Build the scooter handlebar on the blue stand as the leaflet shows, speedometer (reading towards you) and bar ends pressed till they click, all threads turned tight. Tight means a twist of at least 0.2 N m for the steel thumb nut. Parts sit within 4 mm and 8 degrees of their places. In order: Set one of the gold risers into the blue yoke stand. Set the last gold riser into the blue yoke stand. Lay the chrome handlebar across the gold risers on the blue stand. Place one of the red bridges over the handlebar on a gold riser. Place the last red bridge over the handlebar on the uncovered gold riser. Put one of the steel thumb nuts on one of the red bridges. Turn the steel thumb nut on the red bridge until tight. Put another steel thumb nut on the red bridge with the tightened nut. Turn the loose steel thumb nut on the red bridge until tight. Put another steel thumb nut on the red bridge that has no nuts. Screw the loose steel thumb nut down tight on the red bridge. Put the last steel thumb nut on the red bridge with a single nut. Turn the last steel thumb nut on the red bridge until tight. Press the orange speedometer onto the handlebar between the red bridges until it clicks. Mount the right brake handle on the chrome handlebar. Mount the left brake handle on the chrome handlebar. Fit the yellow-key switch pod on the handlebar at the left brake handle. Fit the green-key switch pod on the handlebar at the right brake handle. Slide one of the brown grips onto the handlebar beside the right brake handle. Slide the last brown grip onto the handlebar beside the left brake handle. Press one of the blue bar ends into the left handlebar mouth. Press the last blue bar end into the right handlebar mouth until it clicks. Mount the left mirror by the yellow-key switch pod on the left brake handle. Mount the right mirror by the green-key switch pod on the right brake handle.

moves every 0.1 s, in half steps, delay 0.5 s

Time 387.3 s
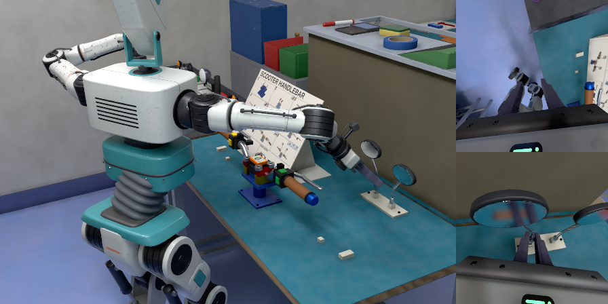C525 R619718652571571506513496401015e557636582 L417676744511598485595494530049e339629739

R444458508499500503500
R428450511
R419446516499502503500
R414448520501502502500
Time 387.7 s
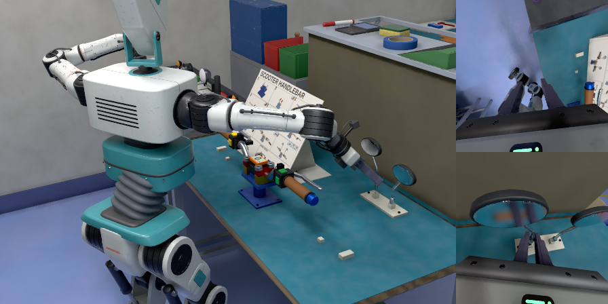C525 R620717652571571506513496401015e556636582 L417676744511598485595494530049e339629739

R414452526499500504500e506482523
R413452531499500504500
R414452533499502504500
R413456537
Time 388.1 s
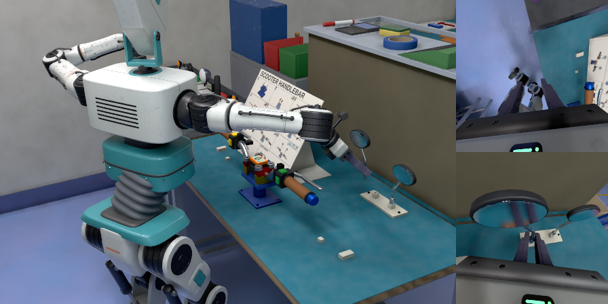C525 R605707654570571506514495401014e555635579 L417676744511598485595494530049e339629739

R415456541499500504500
R417454542499500504500
R417454542499500504500
R416458545e501458592
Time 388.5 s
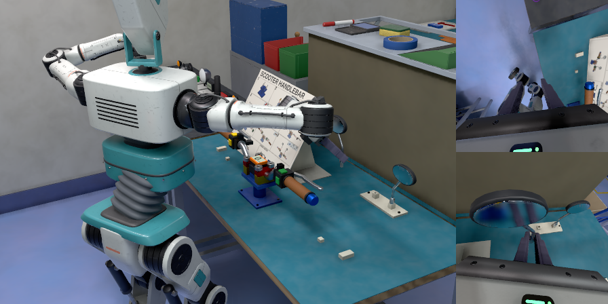C525 R586696660568573506513496401014e558631585 L417676744511598485595494530049e339628739

R414462547499500504500e488438599
R414464547e474420599
R412468546501500504500e457410594
R411474544501500504500e443408588
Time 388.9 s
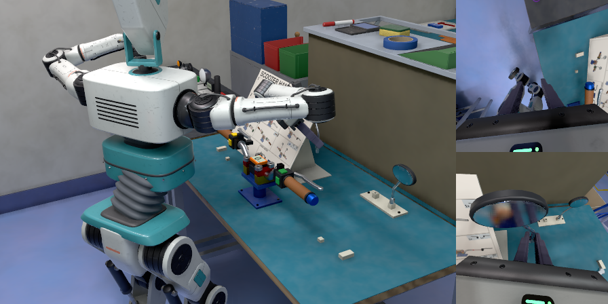C525 R568686669566575506513496401014e560625602 L417676744511598486595494530049e339628739

R409480545e432416588
R407486543499500504500e433444585
R406494541e438470581
R406502541e427470579
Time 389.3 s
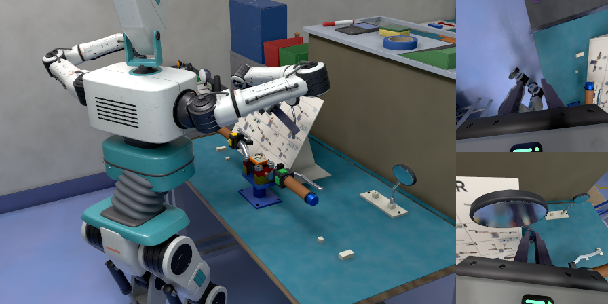C525 R551678678565576506513496401014e557614619 L417676745511598486595494530049e339628739

R411510538501500502500e425476573
R420516533e437494563
R448526521
R475528508
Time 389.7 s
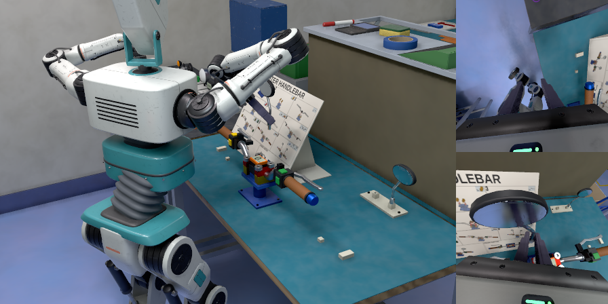C525 R528673688563577505513496401014e540595644 L417676745511598486595494530049e339628739

R492518503
R498506501
hold
hold
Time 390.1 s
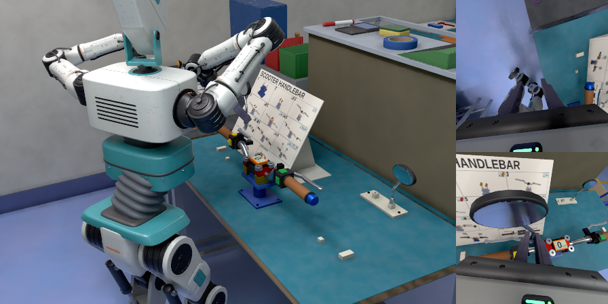C525 R511675695563578505513496401014e527592656 L417676745511598486595494530049e339628739

hold
R502500499
R502504499501498496500
R500506500502498493500
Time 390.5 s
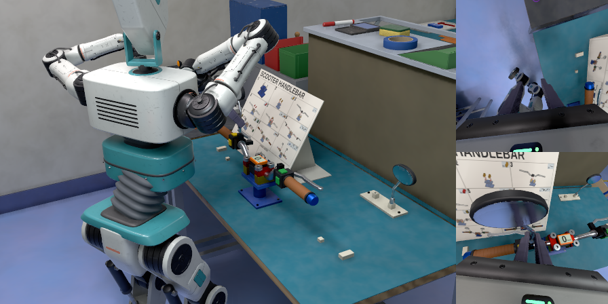C525 R508680697562578505513497401014e525594660 L417676744511598485595494530049e339628739

R500508500502498493500
R500508500
R500508500
R500508500
R500508500
R500506500
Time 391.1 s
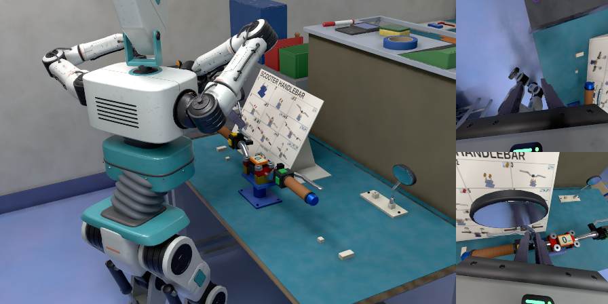C525 R508680697564576506514497401014e524594661 L417676745511598485595494530049e339628739

hold
R500500500
hold
hold
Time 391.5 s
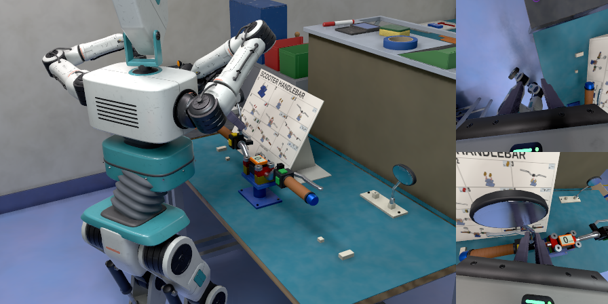C525 R508682696565575507514497401014e523596662 L417676744511598485595494530049e339628739

R500506500
R498512501
R498512501499500498500
R498510501501500497500
R497506499503500495500
R498502501501500491500
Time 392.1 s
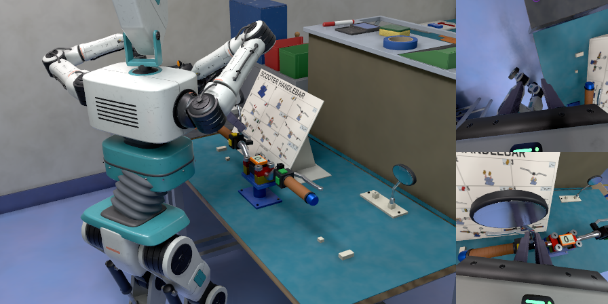C525 R508683696565575507514497401014e523596663 L417676744511598485595494530049e339628739

R500502500
hold
hold
R500500500500500500500
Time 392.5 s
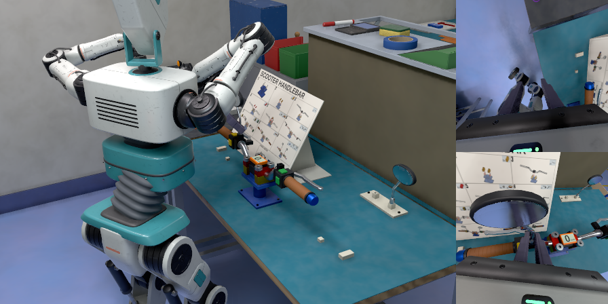C525 R508685696567574507514497401014e521597665 L417675744511598486595494530049e339628739

hold
hold
hold
R500500500500500500512
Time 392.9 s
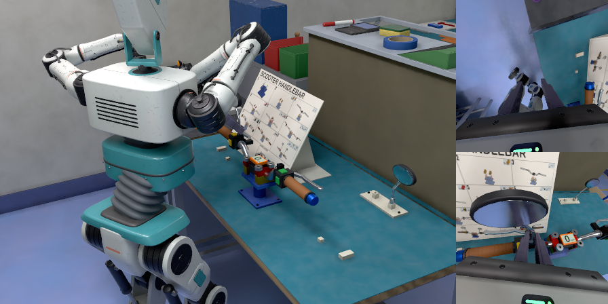C525 R507685696569572507514497401014e519597666 L417676744511598486595494530049e339628739

hold
hold
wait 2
R489490499 L489494510
R476476497 L473484521
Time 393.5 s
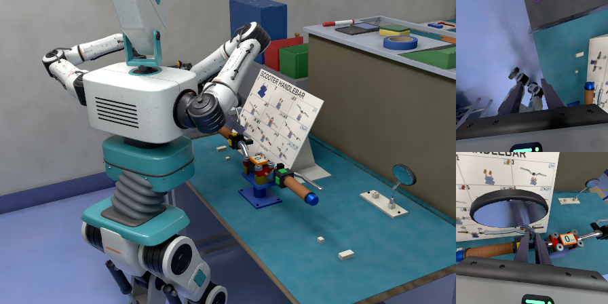C525 R507685696569572507514497401014e519597666 L417676744511598485595494530049e339628739

R464462487e470464493 L459474535
R458452470e460446482 L449468542
R482454447e487452468 L452472539
R517464429e527466455 L465480528
